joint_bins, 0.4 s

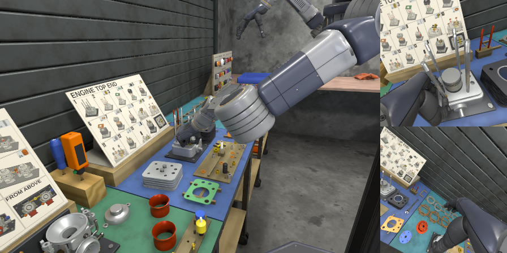R joints 84 90 -47 97 87 -97 11, 422 -418 467, 0 0 -100, 100 0 0, 96, tips 15 -12 123, 21 106 124, 4 106 125, -13 107 122, -28 104 102. L joints 23 55 -98 72 21 -47 92, 576 8 53, 5 -34 -94, -99 -17 1, 3, tips 19 -33 106, 18 -58 108, 6 -45 63, -10 -43 56, -22 -41 51. Torso joints 674. Base. Camera 231 735 457, 39 -84 -37, -91 -41 -4

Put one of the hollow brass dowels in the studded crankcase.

128 128 128 128 128 128 128 255 128 128 128 128 128 128 128 128 128 128 128 128 128 128 128 129 132 131 136 133 120 124 15 127 128 128 128 126 128 128 129 133 128 130 133 128 129 132 128 128 128 128
